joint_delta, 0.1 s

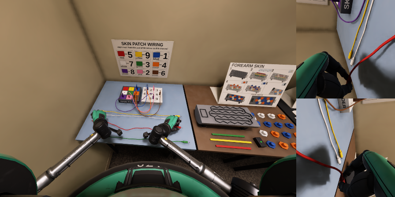R joints 2 18 -51 106 -48 -101 38, 342 -177 47, -3 -73 -69, 99 -12 8, 0, tips 14 35 124, 16 57 126, 6 44 64, -10 41 57, -21 41 52. L joints -10 37 -29 113 -35 -75 31, 383 332 47, 7 73 -68, -100 4 -6, 0, tips 14 -36 124, 16 -58 126, 6 -44 65, -10 -41 58, -21 -40 52. Torso joints 364. Base. Head 0 49. Camera 89 0 618, 64 0 -77, 0 -100 0

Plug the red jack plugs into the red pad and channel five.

R520465553542523498531501t501506498i501492497m500500500r499501499l500500499 L540474563543616489477500t501494499i501507498m500499500r499499499l500499500 B500500500 E500500
